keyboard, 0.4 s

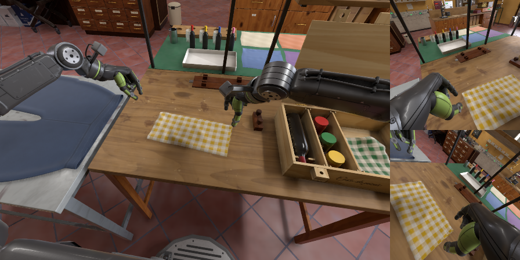R 118 404 405, -9 100 -2, -21 1 98, 40, tips 15 9 125, 14 85 126, 7 44 74, -10 40 66, -22 39 59. L -209 390 495, 46 87 -19, -27 -7 -96, 8, tips 15 -30 124, 16 -63 125, 6 -43 74, -10 -40 66, -21 -39 60. Base. Head 8 50. Camera 533, 0 77 64, 100 0 0

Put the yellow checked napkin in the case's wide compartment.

R> a35 f8 w7 q15 l1 z12 L> x1
